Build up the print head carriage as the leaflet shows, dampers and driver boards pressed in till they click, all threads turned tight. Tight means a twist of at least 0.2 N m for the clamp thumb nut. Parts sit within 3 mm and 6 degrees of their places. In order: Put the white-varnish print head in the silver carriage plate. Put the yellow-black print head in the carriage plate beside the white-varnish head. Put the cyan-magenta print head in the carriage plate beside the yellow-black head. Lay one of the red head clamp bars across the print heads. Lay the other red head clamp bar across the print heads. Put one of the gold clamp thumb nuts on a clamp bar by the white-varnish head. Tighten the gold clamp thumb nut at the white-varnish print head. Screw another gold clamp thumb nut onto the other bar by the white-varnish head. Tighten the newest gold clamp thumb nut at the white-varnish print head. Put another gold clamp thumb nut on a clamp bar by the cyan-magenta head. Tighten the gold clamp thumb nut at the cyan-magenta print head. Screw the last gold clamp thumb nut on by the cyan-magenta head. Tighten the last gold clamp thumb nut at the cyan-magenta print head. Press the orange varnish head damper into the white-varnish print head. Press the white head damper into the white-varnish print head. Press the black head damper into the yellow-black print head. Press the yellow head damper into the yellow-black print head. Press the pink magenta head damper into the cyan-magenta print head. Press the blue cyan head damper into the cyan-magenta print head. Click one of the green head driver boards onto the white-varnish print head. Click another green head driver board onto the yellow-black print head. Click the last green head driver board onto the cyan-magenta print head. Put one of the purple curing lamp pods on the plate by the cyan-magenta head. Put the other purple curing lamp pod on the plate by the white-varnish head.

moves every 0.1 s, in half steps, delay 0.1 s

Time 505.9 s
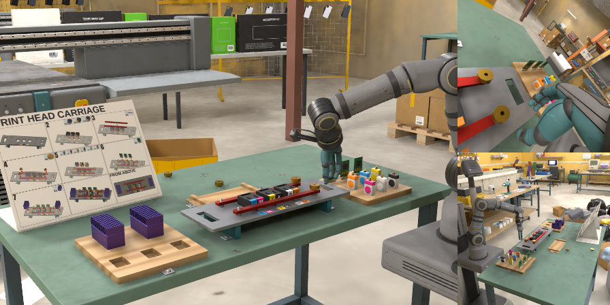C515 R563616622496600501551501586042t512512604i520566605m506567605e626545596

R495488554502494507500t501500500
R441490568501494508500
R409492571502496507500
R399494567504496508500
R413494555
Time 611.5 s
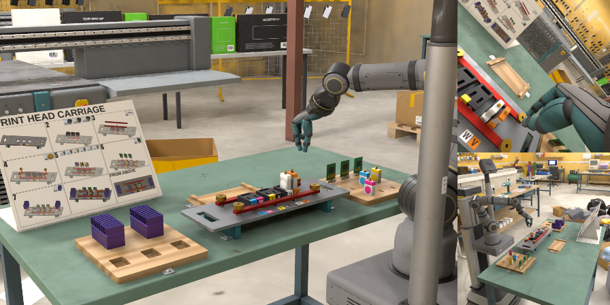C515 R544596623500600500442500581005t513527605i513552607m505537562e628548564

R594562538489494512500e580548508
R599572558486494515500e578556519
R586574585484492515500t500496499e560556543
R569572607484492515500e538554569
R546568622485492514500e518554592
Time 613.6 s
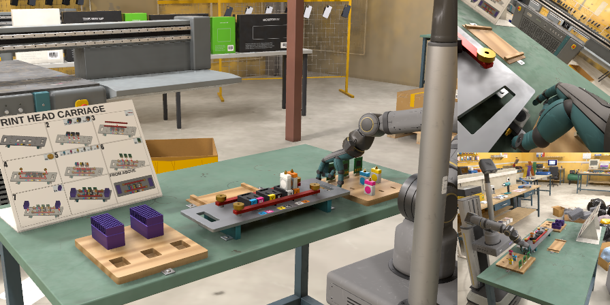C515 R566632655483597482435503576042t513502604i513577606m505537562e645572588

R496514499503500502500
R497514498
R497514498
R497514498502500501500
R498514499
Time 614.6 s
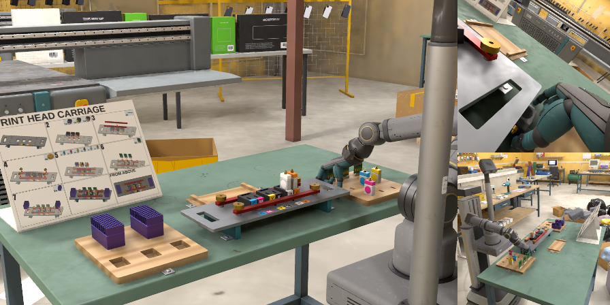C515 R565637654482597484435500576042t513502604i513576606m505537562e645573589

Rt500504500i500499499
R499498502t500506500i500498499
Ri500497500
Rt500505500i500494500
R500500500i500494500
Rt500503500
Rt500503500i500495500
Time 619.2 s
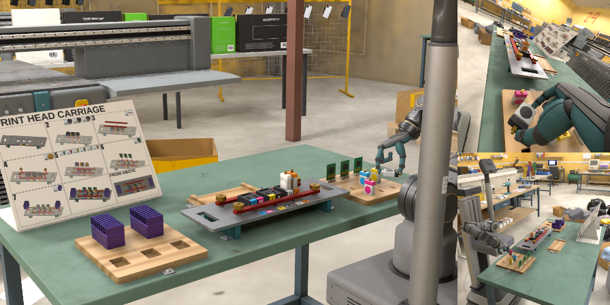C515 R609622655493594467400496508029t513511605i513566605m505538553e649586594

R503536512e485506516
Re494498505
hold
R499502502
hold
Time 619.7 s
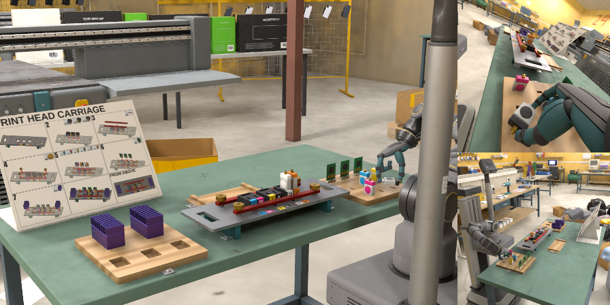C515 R610629658496594466400497502029t513511605i513566605m505538553e645588599

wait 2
R500504500
R500510500498500499500
R500514500
R499516502498500496500
R499514502498500496500
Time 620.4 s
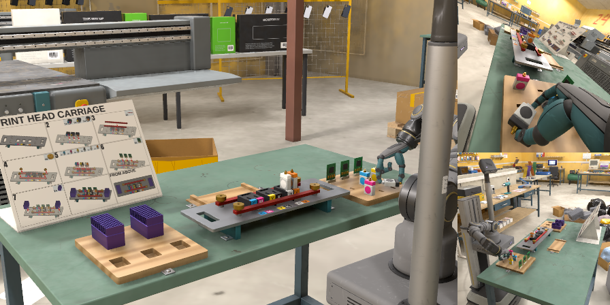C515 R610631658497594466400497502029t513511605i513566605m505538553e645588599

R497514500
R497512500
R498510499
R500510500
hold
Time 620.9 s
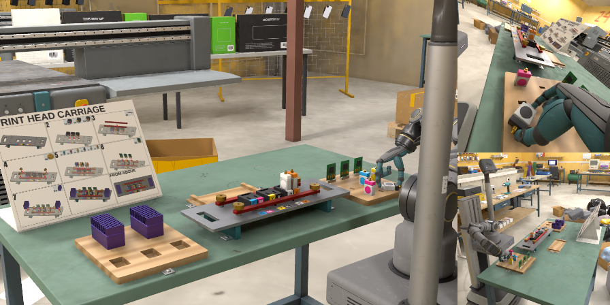C515 R610633658498594465400499502029t513511605i513566605m505538553e644589599

R500500500
Rt499515498
hold
hold
hold
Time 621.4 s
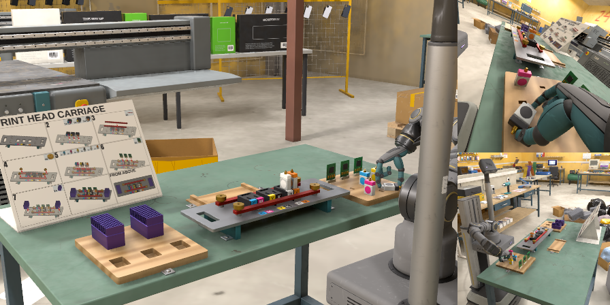C515 R610633658499594465400499502029t513511605i513566605m505538553e644589599

hold
Rt500514498
R499498502t500507499i501494499
Rt500499500i500501500
hold
Rt500498500i500501500e496494502
R500494500t500498500i500502500
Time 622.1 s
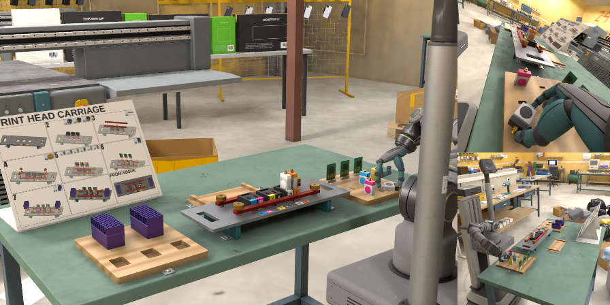C515 R610633658498594465400499502031t512509604i513568605m505538553e644589599

R500488500t500497500i500503500e492482501
R500476500t500496500i500504500m500499504
R500468500499502502500t500497500m500498506
R500470500496514505500m500498506
R503478500491526508500m500500505
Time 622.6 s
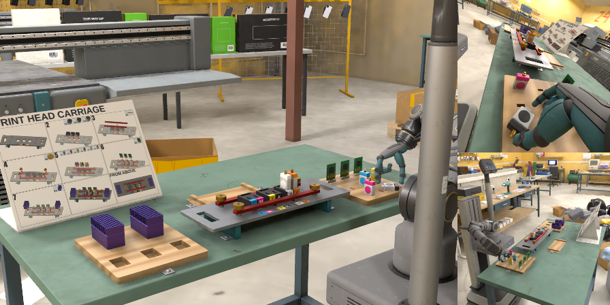C515 R610630658498594465400499502036t512506604i513572605m505536556e643586599

R506486499489538512500m500501504
R507488498488542513500t501500500
R507490498486544515500
R507490498488544516500m500500501
R507492498488544516500
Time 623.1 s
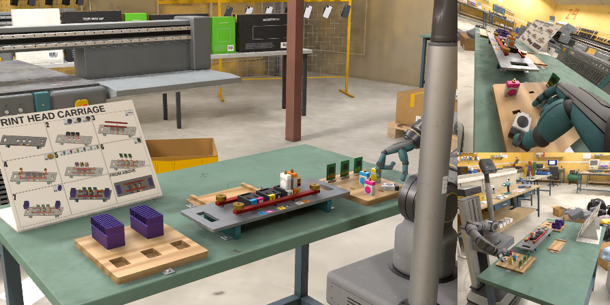C515 R611627658481590461404492528037t513505604i513573605m505537562e648585595

R507494498486546515500
R507494498486546515500
R507494498486546515500
R505496496489544514500
R505498496489544514500
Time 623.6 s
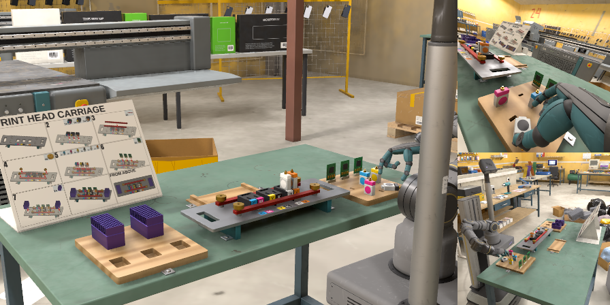C515 R612625657462584462417487554037t513505604i513573605m505536562e654584586

R506500495488544516500
R506500495486546515500
R506500495486546515500
R505500496486544515500
R505502496486544515500
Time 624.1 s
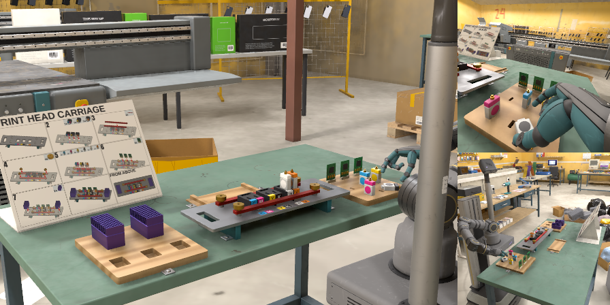C515 R612625657444577469438486577037t513505604i513573605m505536562e659582576

R505504496486544515500
R505506494488544513500e505480446
R505506494488544513500
R505508494488544513500
R504508495488546516500
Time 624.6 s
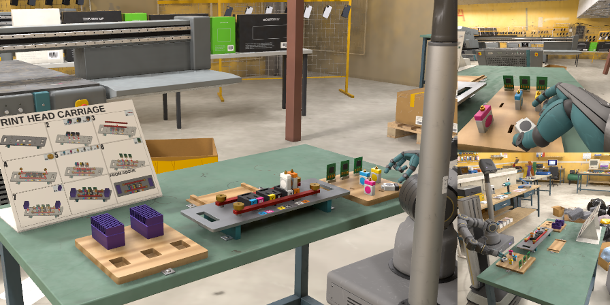C515 R613626656428567484468489594037t513505604i513573605m505536562e661579565

R504508495488546516500
R504508495489546514500
R505510494488544513500
R505510494488542513500
R501508496490530510500
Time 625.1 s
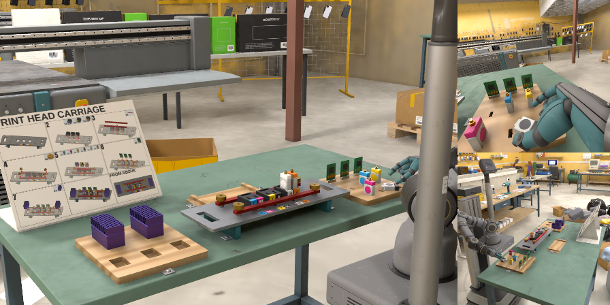C515 R614627656420560500496494600037t513505604i513573605m505536562e661577556

R500504497
hold
hold
R499500502500502500500
hold
hold
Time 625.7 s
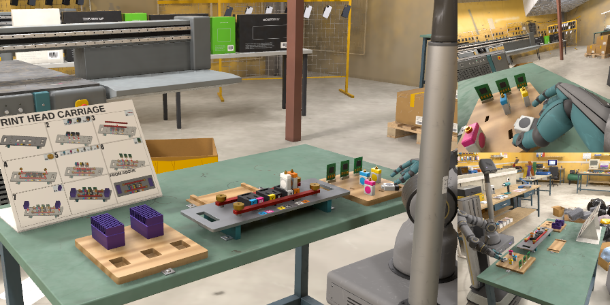C515 R614628655418556509510499600037t513505604i513573605m505536562e660576552

hold
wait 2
R498508503498500499500t500505500i500495500
R498516506498502499500
R498524506i500495500
R499526504498502499500t500504500i500495500
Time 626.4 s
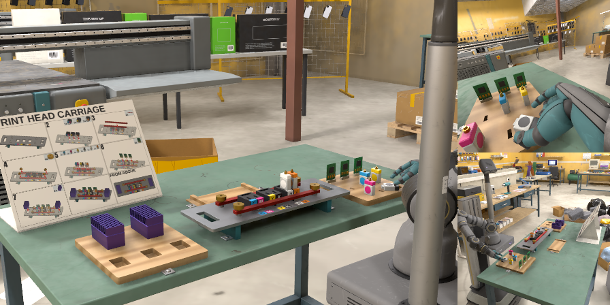C515 R614629656418557509511499599031t513509604i513569605m505536562e660576553

R499526502t500504500i500495500
R499524502t500504500i500495500
Rt500504500i500495500
R499510502t500504500i500495500
Rt500504500i500495500
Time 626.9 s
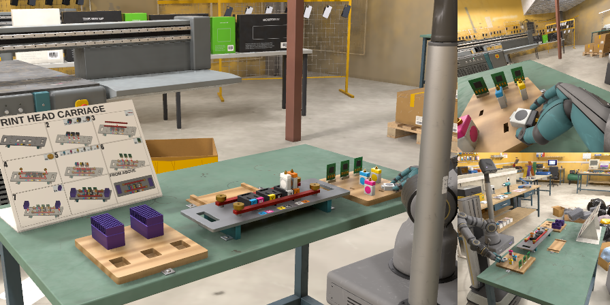C515 R614634656418557510511499599023t513514605i513562605m505536562e661578554

Rt500504500i500495500
Rt500504500i500495500
Rt499504500i500495500
Rt500505499i501494499
R498498499t501516496i502485495m500500498
R497490500t502525492i504476490m500500497
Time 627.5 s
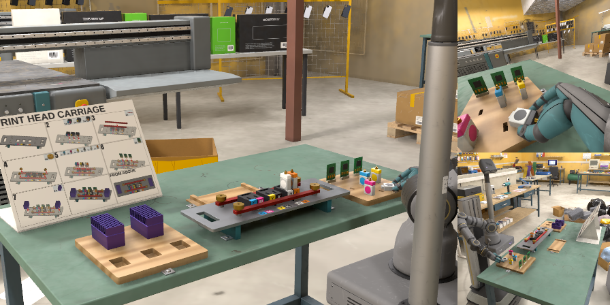C515 R614634656418557510511499599017t513517605i513557606m505536562e662579554

R497478500t502527491i504475489
R486456499500496493500t502527491i503474489m500500497
R468436496504494485500m500500497
R433422489508490473500t504527491
R402420484511486463500m500500497
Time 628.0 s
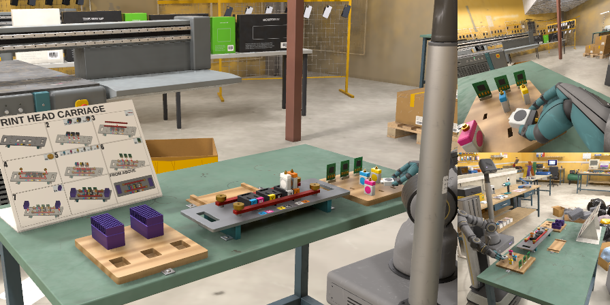C515 R612628656420559509510499599014t512519604i514555605m505537558e659574553

R381428478511484456500
R372440476511482453500
R372450476511482453500t505527490m500500498
R375456476511482453500
R381460472513482452500
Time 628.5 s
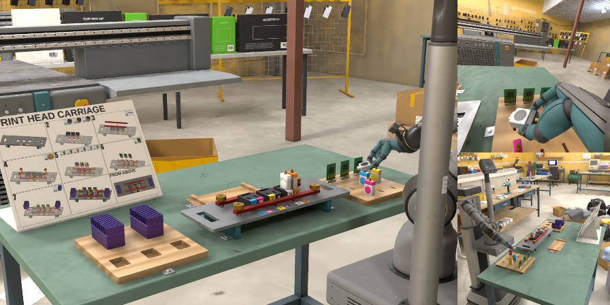C515 R592615652439579507498490599014t513519604i513555605m506537555e642555552

R383462469512480451500t503527491m500501499
R387466464512480451500
R389466461511480453500
R393468456511482453500
R395468453512482451500
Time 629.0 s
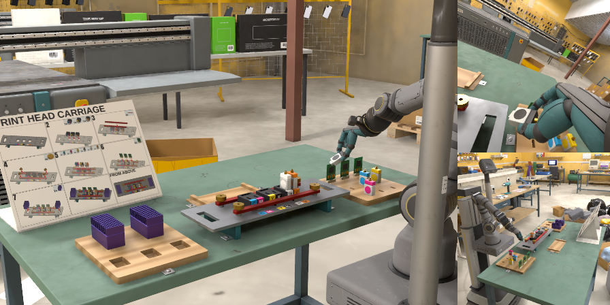C515 R571607646467594509482485597015t515519604i513555605m506538553e619544547

R399466448512482451500
R398466446512482451500
R400464440513480452500
R403464436513480452500
R403464432513482452500
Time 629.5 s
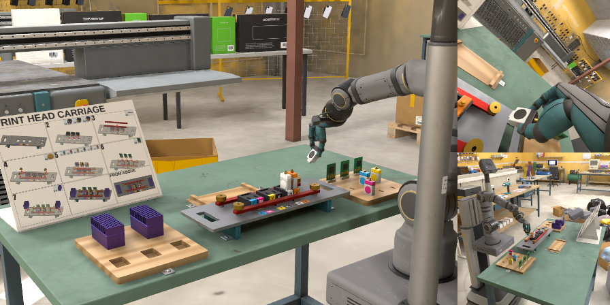C515 R552601636498599514465486593015t515519604i513555605m506538553e609543543

R401466428512482451500
R396476422512482451500
R396494419512482451500
R405532426512482454500t501527491
R421568438511484458500
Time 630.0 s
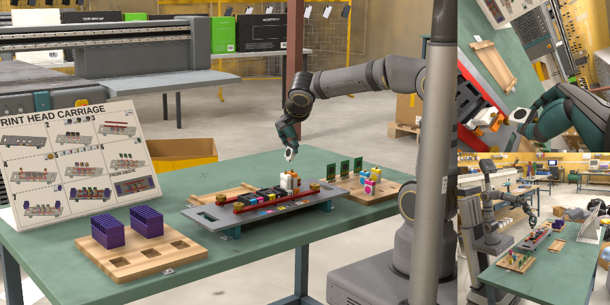C515 R533595621529593524450493586015t515519604i513555605m506538553e601542548

R446584459510486467500
R468582476506490475500
R486562489
R495540496
R500522500
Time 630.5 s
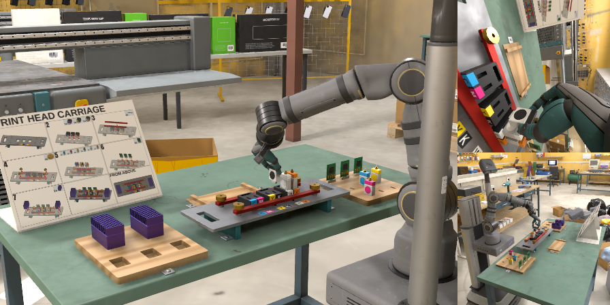C515 R523608613546583532443500582015t514519604i513555605m506538553e591543559

hold
hold
hold
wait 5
R503498502
R503498502501500498500
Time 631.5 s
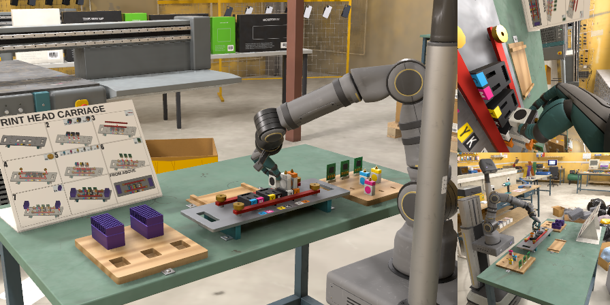C515 R523611613547582533442500581015t514519604i513555605m506538553e590544560

hold
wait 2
R499500502
R499504502497496500500
R498508503497494500500
R499512504497494500500
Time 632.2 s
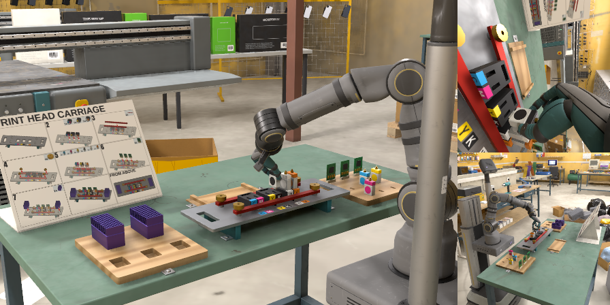C515 R523611613547582533442500581015t514519604i513555605m506538553e590544560

R500512503
R500514503
R502512501
hold
hold
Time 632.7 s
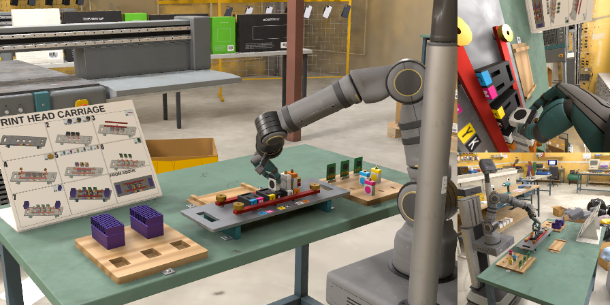C515 R523614613546582533440501580015t514519604i513555605m506538553e589544560

R500502500
hold
hold
R500500503
hold
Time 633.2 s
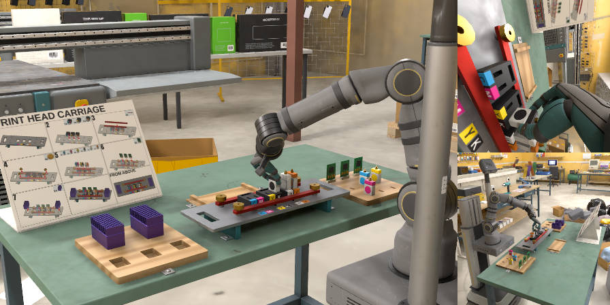C515 R523614613546582533440501580015t514519604i513555605m506538553e589544560

R500500503t502533486i505468484
R502504501t503536484i506465481
R502510501
R502514501t504537483
R502516501
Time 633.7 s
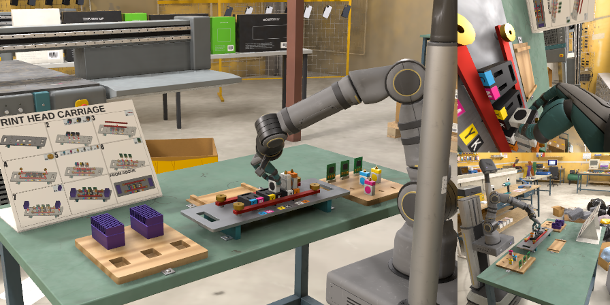C515 R523615613546582534440501580014t513520604i513555605m506538553e589544561

R502520501
R502522501
hold
hold
hold
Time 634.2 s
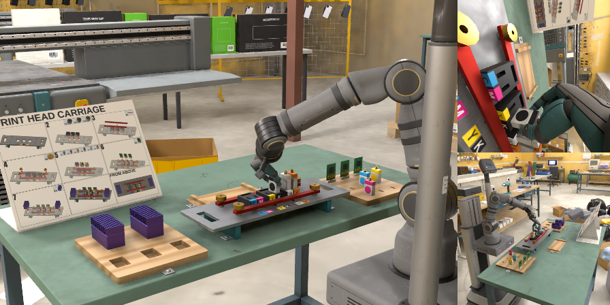C515 R523616613546582534440500580014t510520604i512556605m506538553e588544561

R500508503t506533487i507468484
R500502503497500500500t503516496i503484495
R500500503t500499500i500500501
R502498501i500501500
R502482501500500500500t500499500i500502500
R505464504t500499499i500502499
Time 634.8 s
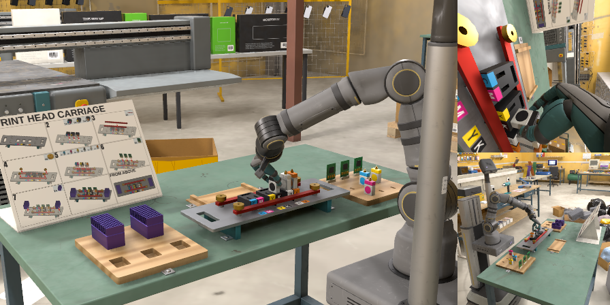C515 R522616613546583533440501580017t510518604i512557606m506538553e589544561

R520444507499500502500t500497500i500503500
R540438513495500506500t501492500i500509500m500499504
R578450524493500510500t502493500m500499506
R612468534490502513500t502496500m500499506
R634488541488502516500m500500505
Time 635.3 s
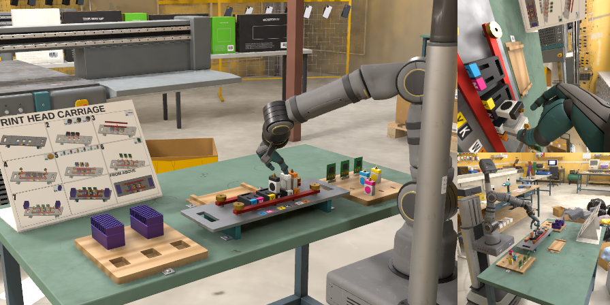C515 R528607615544584532440501580027t511511604i512565606m506537556e595542554

R645502547487502520500m500500504
R647512554486502522500
R647516561485502524500
R641518572483502522500
R635520580482502524500
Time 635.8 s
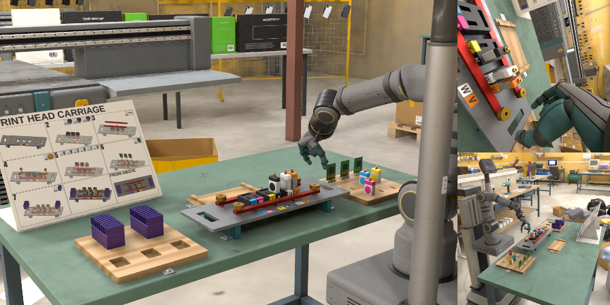C515 R552607622534591525440500580029t512510604i512567605m506536562e610544539

R628520592483504522500
R624520601485504524500
R616520612483504522500
R609522618483502522500
R600522613486502519500
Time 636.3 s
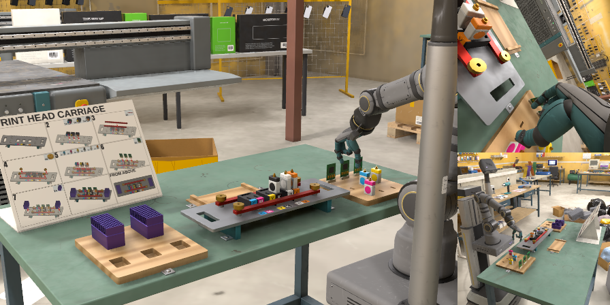C515 R579611641517598511442501581029t512510604i512567605m506536562e615543545

R590516606491504516500
R583510606495504514500
R578512609498502513500
R572524607498500513500
R559540587498498513500
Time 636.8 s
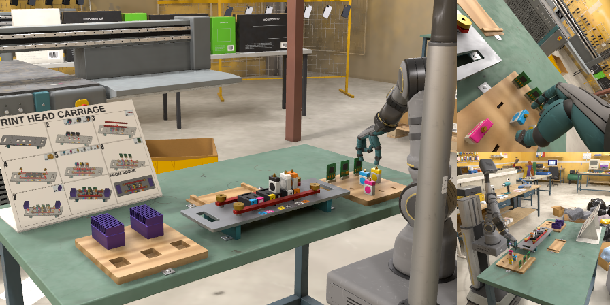C515 R596615661506600501444502583029t512510604i512567605m506536562e595544568

R544548561497500510500
R525540534
R511528516
hold
hold
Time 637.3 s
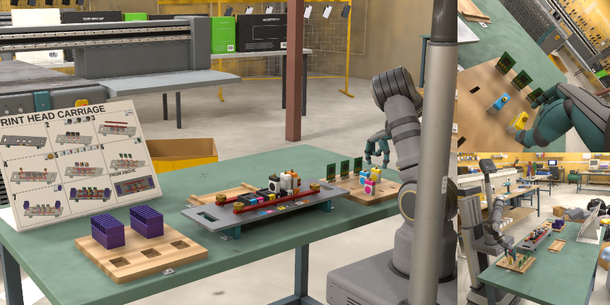C515 R604622673500600499443501582029t512510604i512567605m506536562e589553586

R500502500
hold
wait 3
R498500499
hold
hold
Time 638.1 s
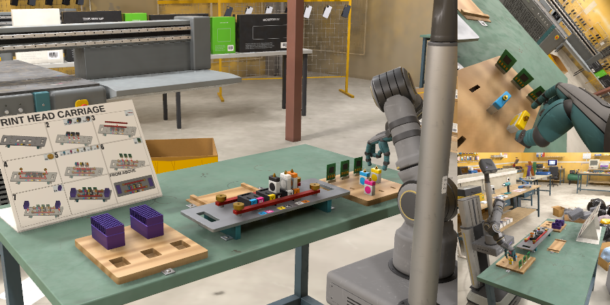C515 R604623673500600499443500582029t512510604i512567605m506536562e589553586

hold
R500512500500498500500t500502501i500498500
R500522500500496500500t500506501i500495500
R500530500
R500530500t500505500i500494500
R500522500t500505500i500494500
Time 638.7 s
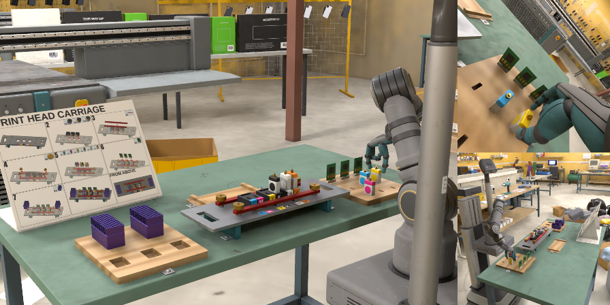C515 R604625673500600499442500582023t512515605i512564605m506536562e589553587

Rt500505500i500494500
Rt500505500i500494500
Rt500503500i500499500
Rt501510497i502489497m500500499
Rt502520494i504479493m500500497
